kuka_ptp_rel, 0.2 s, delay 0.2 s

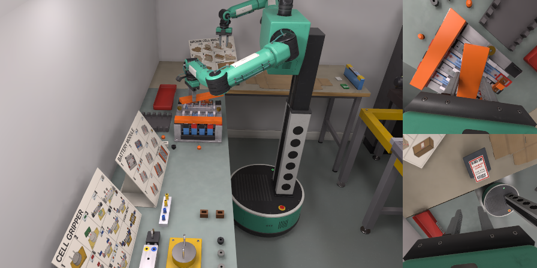R joints 46 104 -56 127 -87 78 128, 354 -506 349, -1 0 -100, -98 21 1, 37. L joints 71 31 -89 101 73 -84 -82, 550 99 211, 0 0 -100, 46 -89 0, 46. Torso joints 865. Base. Camera 445 1780 1056, 2 -84 -55, -100 -4 1

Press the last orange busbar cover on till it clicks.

R: PTP_REL {A1 0.03, A2 -0.02, A3 0.09, A4 0.06, A5 0.02, A6 0.11, A7 0.08}
L: PTP_REL {A1 0.01, A2 -6.50, A3 -0.88, A4 -5.86, A5 -0.30, A6 0.76, A7 -7.74}
L: GRIP(33.6)
SET_base({forward 0.0, left 0.3, turn_left 0.03})
